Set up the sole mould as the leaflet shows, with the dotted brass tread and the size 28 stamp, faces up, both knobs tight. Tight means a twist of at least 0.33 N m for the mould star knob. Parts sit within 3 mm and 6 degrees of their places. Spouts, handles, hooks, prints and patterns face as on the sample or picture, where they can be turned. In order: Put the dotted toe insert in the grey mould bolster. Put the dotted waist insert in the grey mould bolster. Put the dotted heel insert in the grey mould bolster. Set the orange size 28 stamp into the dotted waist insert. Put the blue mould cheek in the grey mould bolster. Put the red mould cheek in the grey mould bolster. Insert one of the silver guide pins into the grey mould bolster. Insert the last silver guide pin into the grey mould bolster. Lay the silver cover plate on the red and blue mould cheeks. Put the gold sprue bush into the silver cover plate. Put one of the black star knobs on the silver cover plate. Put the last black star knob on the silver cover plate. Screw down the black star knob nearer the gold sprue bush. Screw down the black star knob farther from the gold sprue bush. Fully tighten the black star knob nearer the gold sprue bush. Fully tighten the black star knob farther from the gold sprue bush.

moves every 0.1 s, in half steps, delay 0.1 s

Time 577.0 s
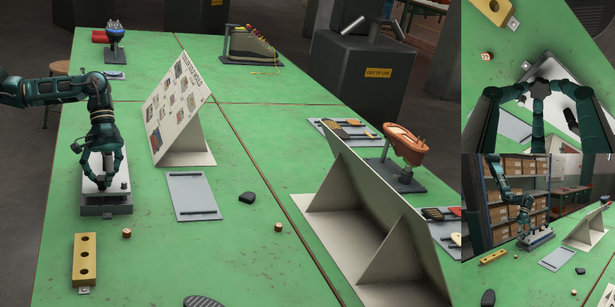C526 R433663521501600501461500592029t500476652i526515653m487507649e358608529

Ri468481482m511495494
Ri468480482m512495494
R480500496500510504500t500517492i475484488m509496496
R480500496500530504500t500506498i491494498m503499499
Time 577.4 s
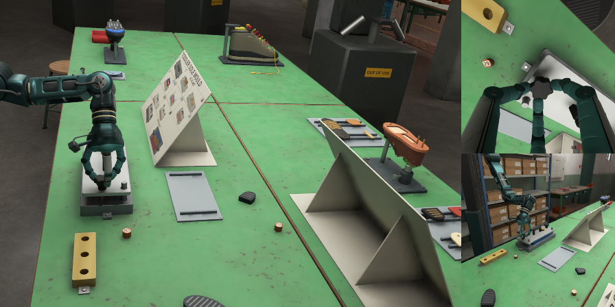C526 R433663521502600500468500595029t500477652i528516653m488507648e360607529

R480500496499550503500t500499500i500500501m499500500
R482500499501540502500t500499500i501501500
R489502500t500499499i504502500m503499498
Rt500499500i504502500m503498498
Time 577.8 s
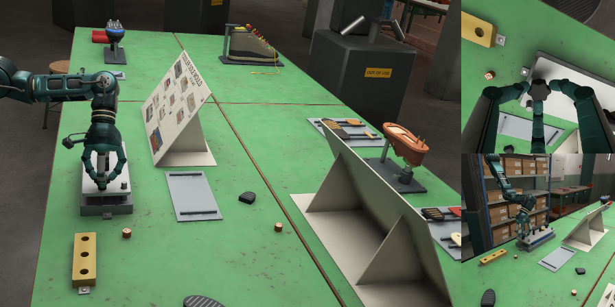C526 R431663520501600500491500600035t500474653i527515654m481511651e364604529

Rt500495500i505503500m499501499
Rt500493500i503502499m493504500
Rt500493500i500500499m490506501
R497500499500500500500t500497500i498499499m490506502
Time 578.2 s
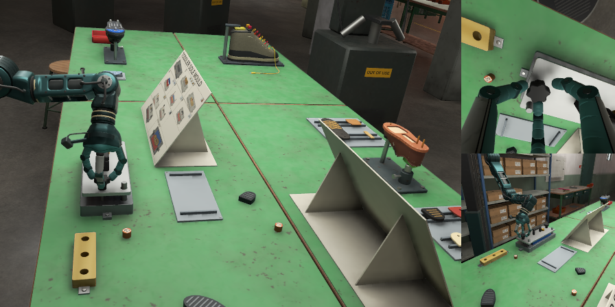C526 R431663520500600500493500600046t500468653i532518653m478513650e364604529

Ri497498500m495503502
R501500502t500503500i497498500m501500501
Rt500505500i495497500
Rt500505500i495497500m504498500
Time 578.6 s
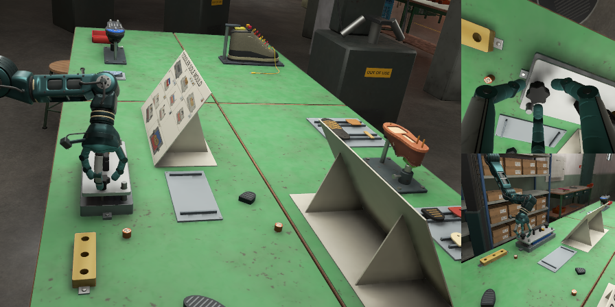C526 R430663520500600500493500600050t500467653i529517653m471517652e364604529

Rt500505500i495497500m504498500
Rt500505500i495497500m504498500
Rt500505500i495497500m504498500
Rt500501500i495497500m504498500
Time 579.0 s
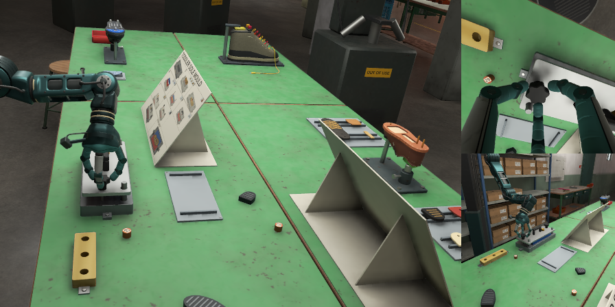C526 R430663520500600500493500600039t500473653i524514653m475514652e364604529

Ri495497499m504498500
Rt500499499i499500499m504498500
Rt500509497i491495496m507496497
Rt500521491i477486487m521488488
Rt500526488i471483482m527484483
R500500500500506500500
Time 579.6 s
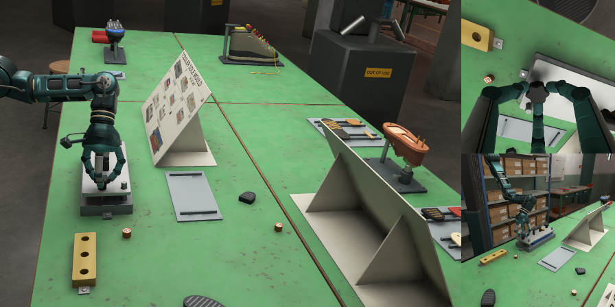C526 R430663520500600500493500600032t500475652i520512653m479512652e364604529

R501500502500536500500t500526487i469481479m529483481
R501498502500564500500t500529484i466480475m532481477
R500498500500552500500t500532482i463478471m535479473
hold
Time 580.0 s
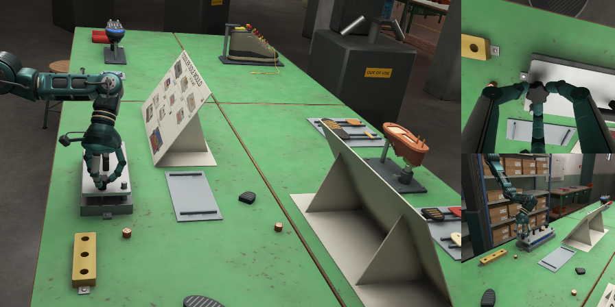C526 R430663520500600500519500598032t500474652i521512652m479512652e369599530

hold
hold
Rt500518493i479487489m520488490
Rt500499500i499500500m501500500
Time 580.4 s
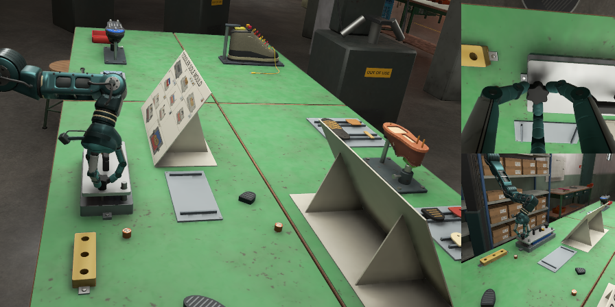C526 R430663520500600500521500598032t500475652i521512652m479512652e369599530

Ri501500500m499500500
R500500500500510500500t500499500i501500500m499501500
Rt500499499i501500499m499501499
Rt500498499i501501499m499501499
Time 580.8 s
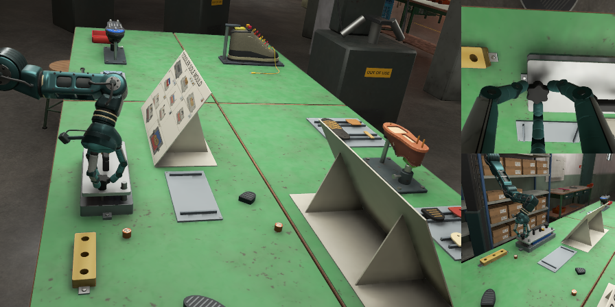C526 R430663520500600500525500597039t500472653i524514653m476514652e370598530

Rt500494499i506503499m495503499
Rt500494500i506504499m494503500
Rt500497501i505503500
Ri502501500m498501500
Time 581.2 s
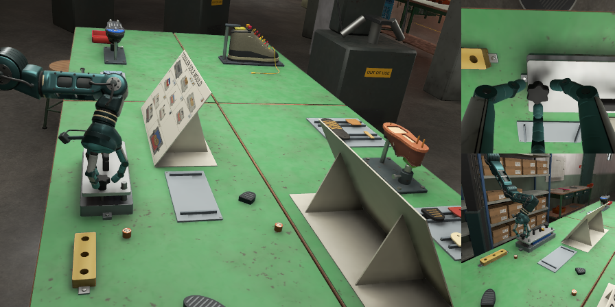C526 R430663520500600500526500597050t500466652i529517652m471517652e370598530

Rt500501500m500500501
hold
Ri499500500
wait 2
R498488501
R498474501501500497500
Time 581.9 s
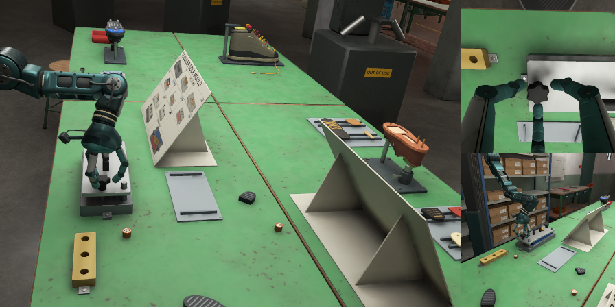C526 R430663520500600500526500597050t500467652i529517652m471517653e370598530

R497464499500500491500
R494460496500500485500
R489460496498502475500
R486464498499502468500
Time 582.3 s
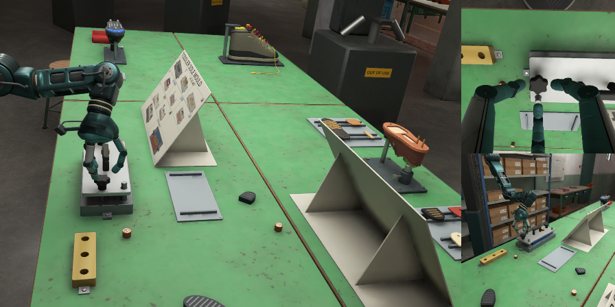C526 R430655520509600500526498597050t500467652i529517652m471517653e366602529

R487470495500502465500
R489476496498500466500
R493484494498500466500
R494488496498502466500
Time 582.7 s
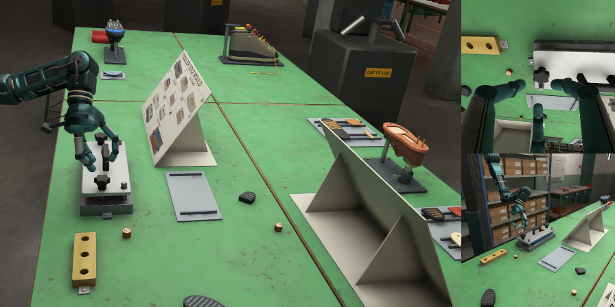C526 R428649519533594499525492596050t500467652i529517652m471517653e352612528

R489484500500502465500
R485476505500500465500
R476468506500498465500
R473464508498498466500
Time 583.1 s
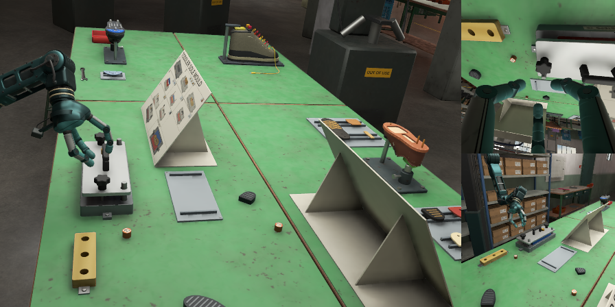C526 R426643519559581499522485596050t500467652i529517652m471517653e335620527

R473466508498498466500
R476472506499498468500
R483488506499498478500
R490504502500500489500
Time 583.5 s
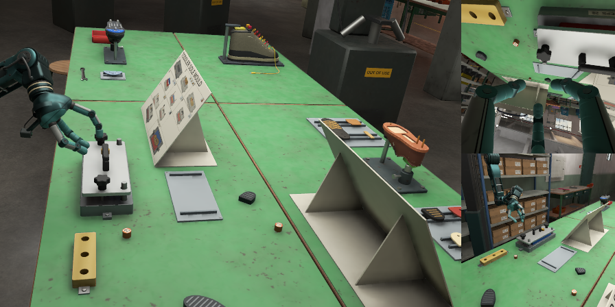C526 R421637520574567499518482597050t500467652i529517652m471517653e324623526

R496508500500500496500
R500504500
hold
hold
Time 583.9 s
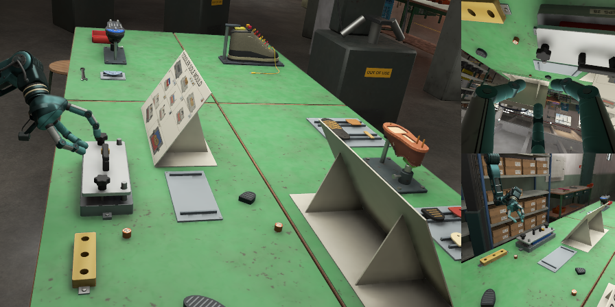C526 R420638520577564499517482597050t500467652i529517652m471517653e320623525

hold
hold
hold
hold
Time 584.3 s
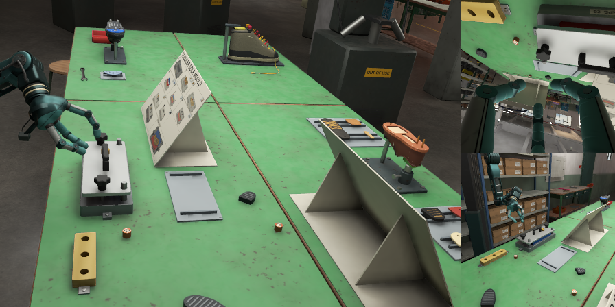C526 R420638520576564499517482597050t500467652i529517652m471517653e320623525

hold
hold
hold
hold
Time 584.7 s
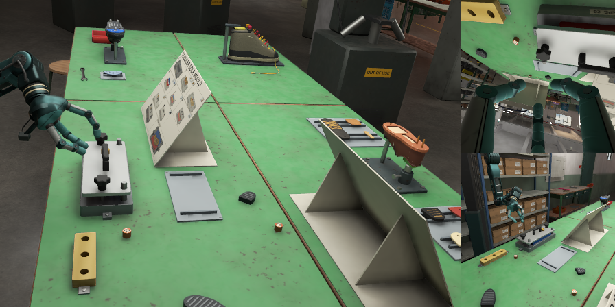C526 R420638520576565499517482597050t500467652i529517652m471517653e320623525

done
